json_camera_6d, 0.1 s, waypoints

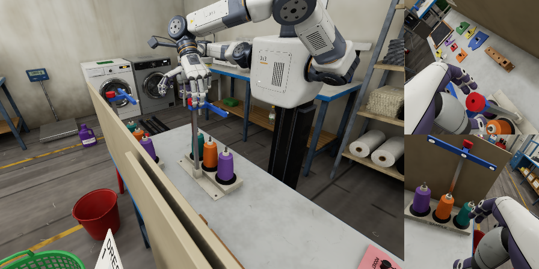R -143 -193 961, -5 98 19, -90 4 -43, 73, tips 15 3 124, 24 91 126, 6 91 125, -10 40 66, -22 39 59. L -28 -109 641, 4 87 49, -39 -44 81, 48, tips 14 -15 124, 24 -78 126, 6 -78 126, -10 -40 66, -22 -39 59. Camera 535, -4 -87 -49
{"right": {"position": [-0.143, -0.193, 0.961], "rotation": [0.427, 0.188, -0.884, -0.903, 0.039, -0.428], "gripper": 0.073, "thumb": [0.015, 0.003, 0.124], "index": [0.024, 0.091, 0.126], "middle": [0.006, 0.091, 0.125], "ring": [-0.010, 0.040, 0.066], "little": [-0.022, 0.039, 0.059]}, "left": {"position": [-0.028, -0.109, 0.641], "rotation": [-0.920, 0.221, -0.324, -0.391, -0.439, 0.809], "gripper": 0.048, "thumb": [0.014, -0.015, 0.124], "index": [0.024, -0.078, 0.126], "middle": [0.006, -0.078, 0.126], "ring": [-0.010, -0.040, 0.066], "little": [-0.022, -0.039, 0.059]}}

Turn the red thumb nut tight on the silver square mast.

{"right": {"position": [-0.144, -0.193, 0.961], "rotation": [0.427, 0.184, -0.885, -0.903, 0.048, -0.426], "gripper": 0.074, "thumb": [0.015, 0.003, 0.124], "index": [0.024, 0.091, 0.125], "middle": [0.006, 0.091, 0.125], "ring": [-0.010, 0.040, 0.066], "little": [-0.021, 0.039, 0.058]}, "left": {"position": [-0.028, -0.110, 0.642], "rotation": [-0.921, 0.221, -0.321, -0.387, -0.440, 0.810], "gripper": 0.030, "thumb": [0.015, -0.027, 0.124], "index": [0.024, -0.065, 0.126], "middle": [0.006, -0.066, 0.126], "ring": [-0.010, -0.040, 0.066], "little": [-0.021, -0.039, 0.059]}}
